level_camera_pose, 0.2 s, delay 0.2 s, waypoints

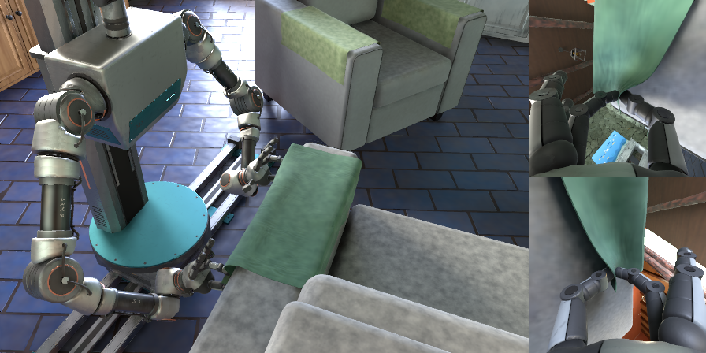R -89 912 675, 74 -60 -30, -55 -80 22, 0, tips 0 -12 142, 23 87 141, 0 2 141, -23 87 141. L 67 894 1074, 74 -60 -30, 56 80 -22, 0, tips 0 11 142, 23 -78 145, 0 -4 142, -23 -78 145. Base. Camera 1476, 0 66 75, 100 0 0
R478728419574440470445420522000t500500500i500500500m500500500r500500500 L517723519574440470556580478000t500500500i500500500m500500500r500500500 B500500500

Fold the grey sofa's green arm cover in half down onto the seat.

R479709420580449467453414519000t500524487m500469478 L519705520580449468547586481000t500477487i500499500m500532477r500499500
